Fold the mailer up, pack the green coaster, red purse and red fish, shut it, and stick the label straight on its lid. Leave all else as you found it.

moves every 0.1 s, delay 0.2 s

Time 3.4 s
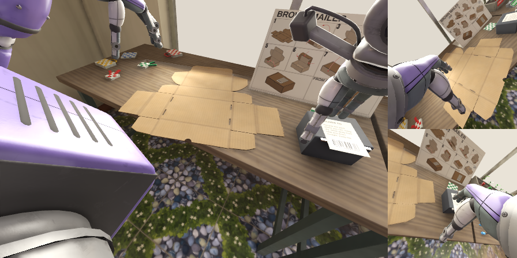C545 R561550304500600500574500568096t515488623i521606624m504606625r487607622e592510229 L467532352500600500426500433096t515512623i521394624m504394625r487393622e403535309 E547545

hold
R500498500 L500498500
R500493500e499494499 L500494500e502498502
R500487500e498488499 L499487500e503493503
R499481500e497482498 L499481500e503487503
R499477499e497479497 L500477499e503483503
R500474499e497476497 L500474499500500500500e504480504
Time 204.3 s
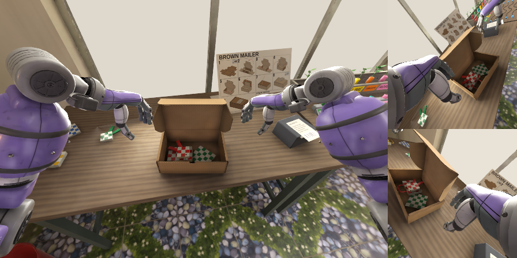C545 R551587345489599497445496583049t515514625i521578626m504578625r488578622e597577268 L462573328513599495447503415048t515486624i521422625m504423625r487421622e410578269 E499545

R492489522499495503500t500505499i500497499m500498499 L501475525498509497500t500498500i500501500m500500501e500471523
R490487521499495502500t500499500i500501500m500499500 L508480528499508498500t500496500i500502500m500501500e510475526
R489486518499494502500t500500501 L512488530499508498500t500501500i500499500m500499500
R488484516499494503500 L511496534500507498500t500501500
R487483514499494503500 L508505535500506498500
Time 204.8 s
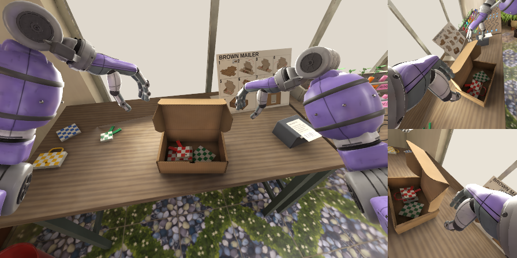C545 R546581356485599493437496577046t515516624i521577625m504577625r488578622e589570280 L463561342517598489434503425043t515482624i521424625m504424625r487422622e414565282 E499545

R485483513499493503500 L505511534501505498500
R483486511499493503500 L503516532502505498500
R480490510499493503500 L502522530502504498500
R480499508499494503500 L505527524501503499500
R483511505500496502500 L507530517501502499500
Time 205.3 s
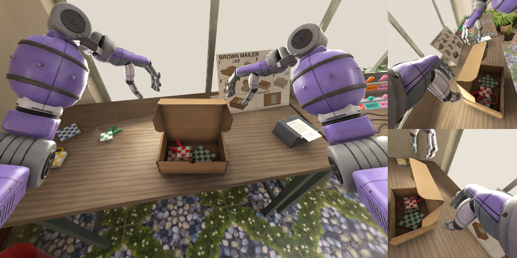C545 R537573362480597489428493569046t515517625i521577626m504577625r488578622e580562290 L466568359520597487426507433045t515484624i521423625m504423625r487422622e423560290 E499545

R487518502500498501500 L509530510
R490521501 L509526504
R493518501 L506520501
R496514500 L504513500
R497508500 L503508499
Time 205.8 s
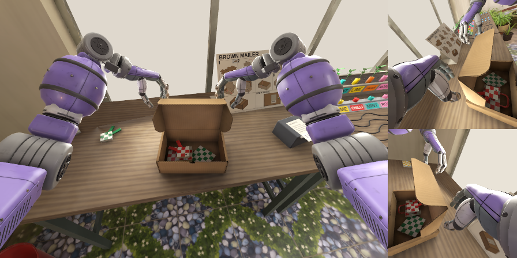C545 R530581364479597487425493566046t515517625i521577626m504577625r488578622e576565290 L470582364521597488425508434045t515484624i521423625m504423625r487422622e427564290 E499545

hold
hold
hold
R497500497501497500500t500506500i500494500m500495500r500495500 L504500498500503500500t500495500i500505500m500505500r500506500
R493500495501495500500 L508500496501505500500
R491501494501494500500m500495500r500495500 L510500494501506500500t500495500i500505500m500505500
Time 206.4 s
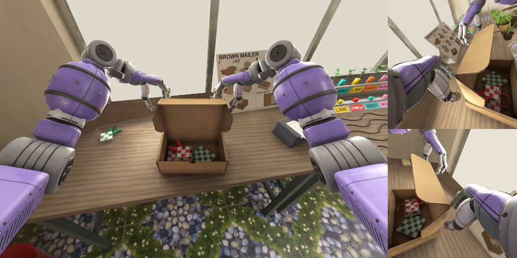C545 R529583364479597488424492565043t515518625i521576626m504576625r488576622e576566290 L471584364521597488424508435044t515483624i521424625m504424625r487424622e428565289 E499545

R491501495501494500500t500507498i500496499 L509500494501506500500t500496500m500501500
R491500495501493500500t500501500i500499500 L509501494501506500500t501489498i500506499m500503499
R491500495501494500500t501500500 L509501495501505500500t500498500i500502500m500501500r500503500
R494500497501496501500i500501500 L507501497501503500500t501499500i500499500r500500499
R497501498t503503500 L504500498t502500500
